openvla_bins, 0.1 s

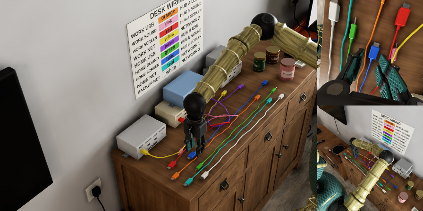R 152 175 1664, 7 78 62, -77 -35 53, 38. Camera 1211, -6 -78 -62

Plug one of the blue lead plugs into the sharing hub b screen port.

128 130 130 128 128 128 87
